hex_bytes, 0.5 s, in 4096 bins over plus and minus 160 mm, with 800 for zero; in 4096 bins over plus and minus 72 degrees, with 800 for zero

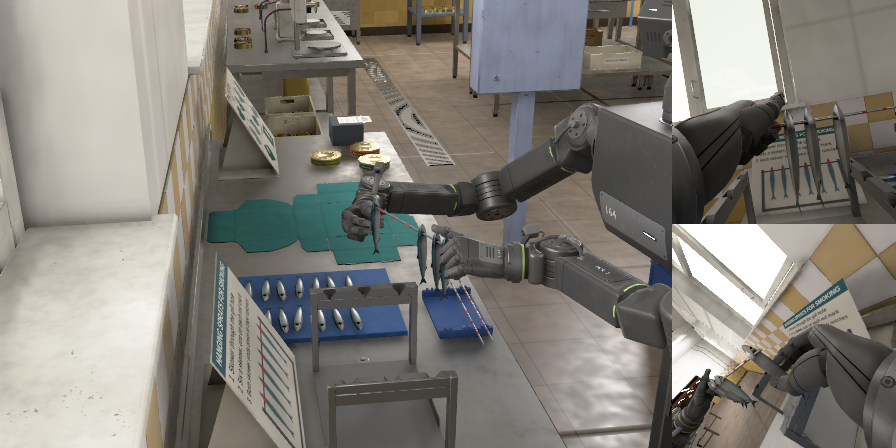R 59 625 1477, 46 -3 -89, -89 1 -46, 13, tips 12 26 105, 20 52 105, 5 51 105, -9 36 47, -18 35 43. L 152 606 1261, -74 54 41, 67 67 33, 0, tips 46 -84 65, 19 -39 47, 4 -37 44, -10 -35 39, -24 -38 44. Base. Camera 890, -1 39 92, 100 2 0

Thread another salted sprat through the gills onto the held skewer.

7F77E2C5D7FF80F841FE6800800800800800800800800800800800800800800800800800800800800800FFF800800800800800800800800800800800800800800800800800800
